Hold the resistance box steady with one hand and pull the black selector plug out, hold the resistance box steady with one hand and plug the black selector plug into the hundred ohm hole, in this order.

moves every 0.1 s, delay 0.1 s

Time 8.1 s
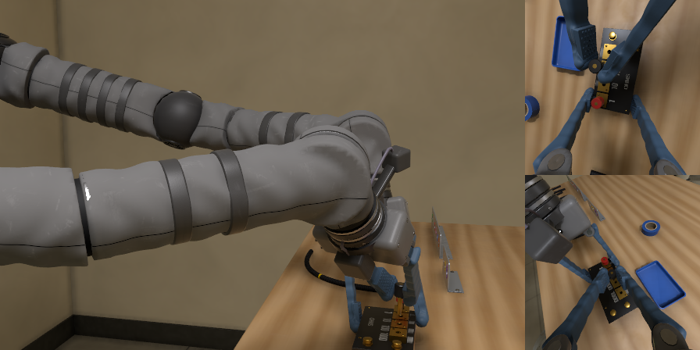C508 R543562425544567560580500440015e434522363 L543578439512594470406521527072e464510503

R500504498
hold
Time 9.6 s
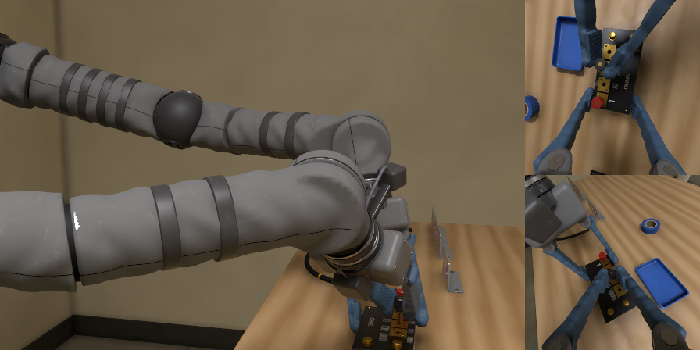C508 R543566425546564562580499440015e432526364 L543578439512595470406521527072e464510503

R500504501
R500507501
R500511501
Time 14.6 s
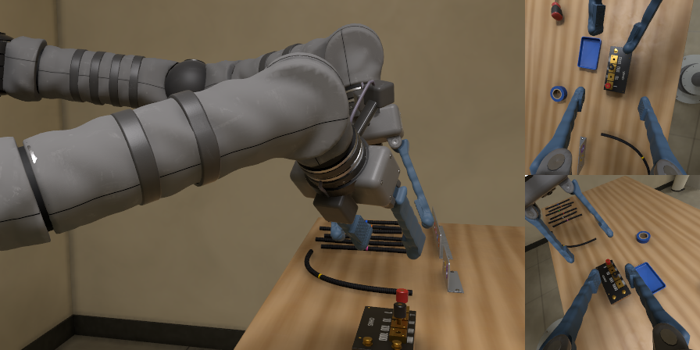C508 R537543417546564562580499441051e430519350 L540547444512595470406521527107e467496514

hold
hold
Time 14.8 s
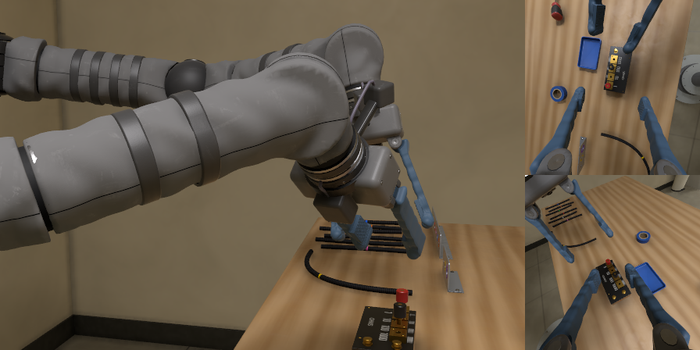C508 R537543417546564562580499441051e430519350 L540547444512595470406521527107e467496514

done
